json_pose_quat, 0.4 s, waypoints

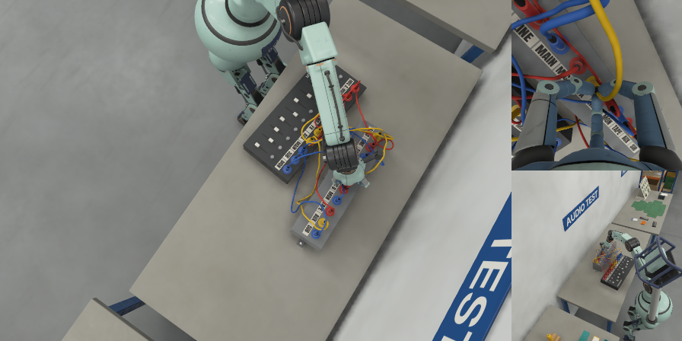R 566 -343 984, 32 14 -94, 39 -92 -1, 7, tips 0 -12 133, 8 6 132, -11 7 133. Base. Camera 433 -694 2143, -11 17 -98, 84 54 0
{"arm": {"position": [0.566, -0.343, 0.984], "rotation": [0.039, -0.965, -0.196, -0.173], "gripper": 0.007, "thumb": [0.000, -0.012, 0.133], "index": [0.008, 0.006, 0.132], "middle": [-0.011, 0.007, 0.133]}, "base": [0.000, 0.000, 0.000]}

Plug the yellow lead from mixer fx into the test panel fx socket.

{"arm": {"position": [0.568, -0.343, 0.974], "rotation": [0.043, -0.964, -0.195, -0.173], "gripper": 0.012, "thumb": [0.000, 0.008, 0.119], "index": [-0.013, -0.008, 0.111], "middle": [0.014, -0.008, 0.110]}}
